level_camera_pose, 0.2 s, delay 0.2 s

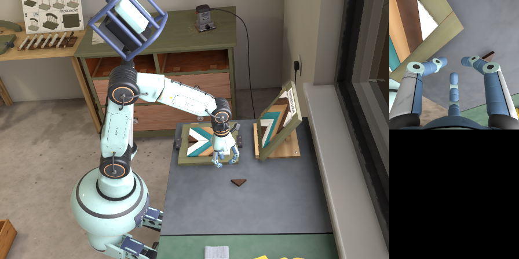R -16 1163 1151, -1 100 0, 31 0 -95, 32, tips 0 -24 147, 21 12 147, -21 12 147. Base. Camera 1226, -7 65 76, 99 11 0
R496791538499600500531500405032t500500500i500500500m500500500 B500500500

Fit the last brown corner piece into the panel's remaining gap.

R507794522499600499499499400032t500500499i500500499
